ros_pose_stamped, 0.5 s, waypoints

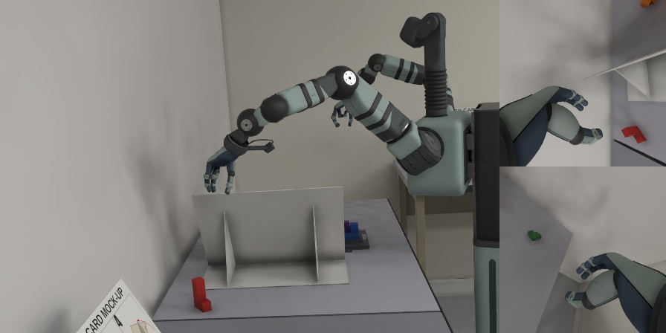R 471 -399 335, -1 0 -100, 100 0 -1, 35, tips 13 15 105, 20 63 105, 5 63 105, -8 34 55. L 524 535 298, 9 28 -96, -95 31 1, 46, tips 13 -10 105, 20 -68 106, 5 -68 105, -8 -34 56. Base. Camera -262 1930 655, 44 -88 -19, -90 -43 -8
right_pose: {position: {x: 0.4709, y: -0.3994, z: 0.3347}, orientation: {x: -0.706, y: -0.708, z: 0.005, w: 0.004}}
right_gripper: {position: 0.0354}
right_thumb: {thumb_x: 0.0128, thumb_y: 0.0153, thumb_z: 0.1045}
right_index: {index_x: 0.0204, index_y: 0.0635, index_z: 0.1054}
right_middle: {middle_x: 0.0049, middle_y: 0.0632, middle_z: 0.1050}
right_ring: {ring_x: -0.0084, ring_y: 0.0337, ring_z: 0.0554}
left_pose: {position: {x: 0.5238, y: 0.5355, z: 0.2983}, orientation: {x: -0.579, y: 0.802, z: 0.089, w: 0.118}}
left_gripper: {position: 0.0459}
left_thumb: {thumb_x: 0.0129, thumb_y: -0.0096, thumb_z: 0.1045}
left_index: {index_x: 0.0195, index_y: -0.0678, index_z: 0.1055}
left_middle: {middle_x: 0.0052, middle_y: -0.0683, middle_z: 0.1053}
left_ring: {ring_x: -0.0084, ring_y: -0.0337, ring_z: 0.0557}
base: {forward: 0.0000, left: 0.0000, turn_left: 0.000}

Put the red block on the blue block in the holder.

right_pose: {position: {x: 0.4707, y: -0.3986, z: 0.3351}, orientation: {x: -0.706, y: -0.708, z: 0.005, w: 0.004}}
right_gripper: {position: 0.0358}
right_thumb: {thumb_x: 0.0129, thumb_y: 0.0152, thumb_z: 0.1045}
right_middle: {middle_x: 0.0048, middle_y: 0.0626, middle_z: 0.1049}
right_ring: {ring_x: -0.0084, ring_y: 0.0337, ring_z: 0.0555}
left_pose: {position: {x: 0.5606, y: 0.6278, z: 0.1430}, orientation: {x: -0.482, y: 0.839, z: 0.125, w: 0.219}}
left_gripper: {position: 0.0411}
left_thumb: {thumb_x: 0.0129, thumb_y: -0.0116, thumb_z: 0.1045}
left_index: {index_x: 0.0195, index_y: -0.0662, index_z: 0.1055}
left_middle: {middle_x: 0.0052, middle_y: -0.0661, middle_z: 0.1053}
left_ring: {ring_x: -0.0084, ring_y: -0.0337, ring_z: 0.0561}
base: {forward: 0.0000, left: -0.0001, turn_left: 0.000}
